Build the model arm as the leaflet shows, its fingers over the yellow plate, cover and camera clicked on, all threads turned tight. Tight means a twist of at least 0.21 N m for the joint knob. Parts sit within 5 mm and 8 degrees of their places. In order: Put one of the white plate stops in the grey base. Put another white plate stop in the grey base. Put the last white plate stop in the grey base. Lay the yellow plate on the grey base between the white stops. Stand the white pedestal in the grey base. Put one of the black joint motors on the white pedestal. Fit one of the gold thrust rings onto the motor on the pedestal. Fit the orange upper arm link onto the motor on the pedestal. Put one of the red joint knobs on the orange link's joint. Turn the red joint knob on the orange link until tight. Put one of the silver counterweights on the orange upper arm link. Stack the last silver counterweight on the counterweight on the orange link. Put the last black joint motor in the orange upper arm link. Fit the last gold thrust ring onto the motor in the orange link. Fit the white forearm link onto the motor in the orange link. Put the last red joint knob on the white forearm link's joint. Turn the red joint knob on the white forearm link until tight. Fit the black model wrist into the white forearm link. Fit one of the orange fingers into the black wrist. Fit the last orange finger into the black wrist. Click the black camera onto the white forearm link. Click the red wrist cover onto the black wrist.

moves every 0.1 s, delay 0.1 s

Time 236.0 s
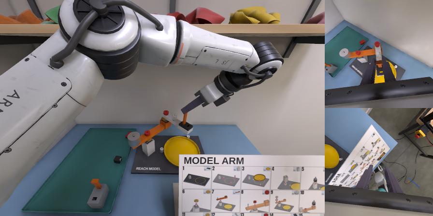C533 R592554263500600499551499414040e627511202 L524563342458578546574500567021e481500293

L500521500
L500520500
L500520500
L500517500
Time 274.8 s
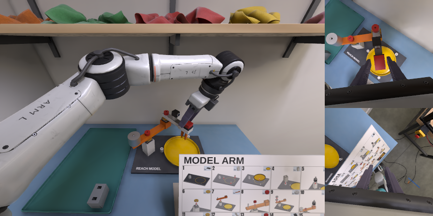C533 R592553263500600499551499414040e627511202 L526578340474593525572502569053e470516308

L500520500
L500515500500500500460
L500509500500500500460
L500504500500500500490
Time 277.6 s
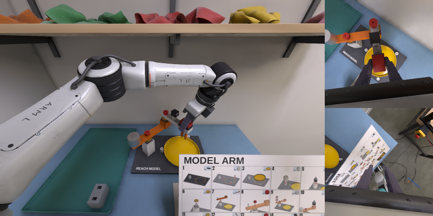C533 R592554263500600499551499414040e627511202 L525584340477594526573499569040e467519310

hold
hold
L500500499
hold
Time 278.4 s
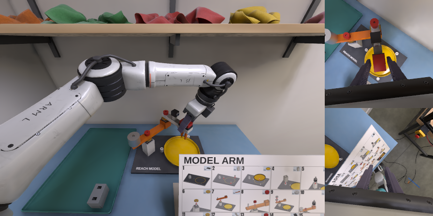C533 R592554263500600499551499414040e627511202 L525584340477594525572499569054e467519310

L516483483
L520476476
L514472470e513477485
L504471466e503469485
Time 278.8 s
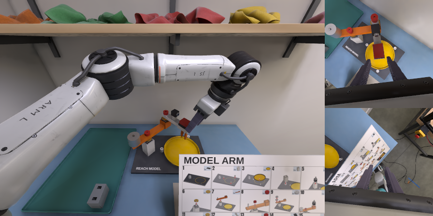C533 R592554263500600499551499414040e627511202 L533574329477594525572499569054e473512304

L495472466e495466485
L491474468e492470487
L492481476e493477489
L495488485e496483490
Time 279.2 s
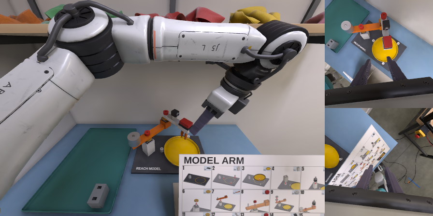C533 R592554263500600499551499414040e627511202 L530563316477594526572498569054e471499299

L498495493
hold
L500500500
hold
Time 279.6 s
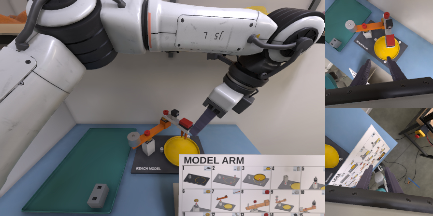C533 R592553263500600499551499414040e627511202 L530561314477594526572499569054e470497297

hold
hold
hold
hold
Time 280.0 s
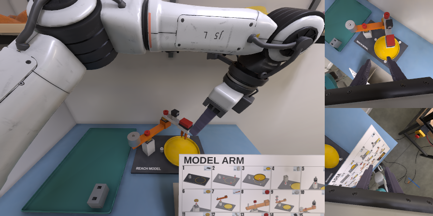C533 R592553263500600499551499414040e627511202 L530561314477594525572499569054e470497297

hold
hold
hold
hold
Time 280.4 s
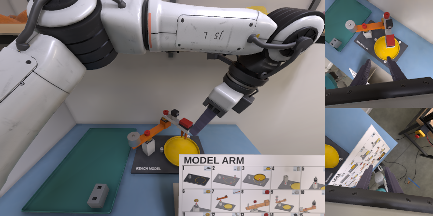C533 R592553263500600499551499414040e627511202 L530561314477594525572499569054e470497297

done
